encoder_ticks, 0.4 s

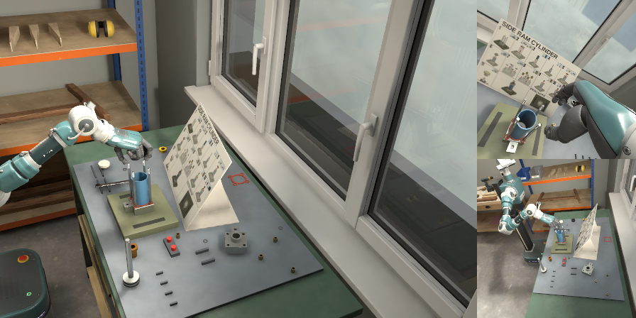R joints 16 65 12 101 62 -73 17, 540 -455 1058, 19 10 -98, 97 -18 17, 49, tips 15 15 125, 24 78 126, 7 82 126, -10 40 66, -22 39 60. Torso joints 704. Base. Camera 236 -1711 1920, 39 73 -56, 90 -44 6
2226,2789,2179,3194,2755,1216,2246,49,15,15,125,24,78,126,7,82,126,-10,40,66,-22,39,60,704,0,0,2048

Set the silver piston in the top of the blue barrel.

2073,2695,2395,3203,2711,1270,2298,34,15,22,124,24,71,126,7,71,125,-10,40,67,-21,39,60,704,0,0,2048
